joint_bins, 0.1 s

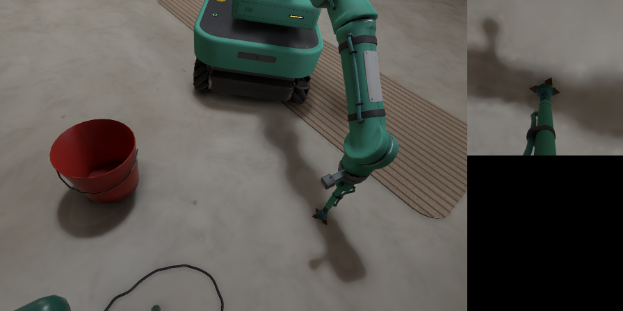R joints -20 86 8 34 -15 55 -129, 758 255 4, 7 3 -100, -72 -69 -7, 40. Torso joints 5. Camera 1112 -60 685, -62 3 -78, -9 99 10

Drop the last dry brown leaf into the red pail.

128 129 128 127 128 128 128 255 128
